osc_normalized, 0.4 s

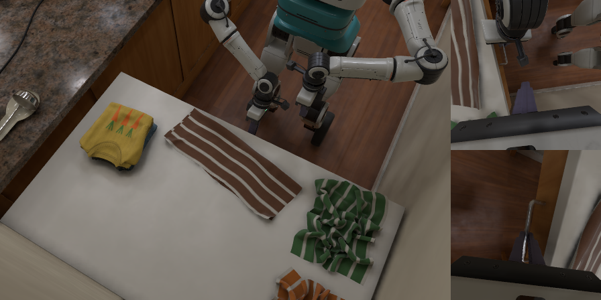R 525 -7 722, 39 0 -92, 92 1 39, 12. L 438 143 911, 0 0 -100, -100 -1 0, 0. Base. Camera 1209 274 2121, -38 -22 -90, -49 87 0

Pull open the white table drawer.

[-0.062, -0.003, 0.000, 0.000, 0.000, 0.000, 1.00, 0.000, 0.000, 0.000, 0.000, 0.000, 0.000, 1.00, 0.000, 0.000, 0.000]
